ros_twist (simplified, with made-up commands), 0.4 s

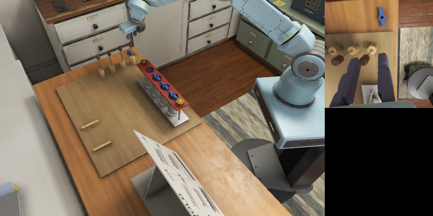R 704 -336 1023, 22 -30 -93, -80 -60 0, 28. Camera 640 693 1703, -4 -64 -76, -100 7 -2

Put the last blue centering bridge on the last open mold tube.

twist: {linear: {x: 0.051, y: -0.131, z: -0.108}, angular: {x: 0.05, y: 0.04, z: 0.07}}
gripper: {position: 0.028}
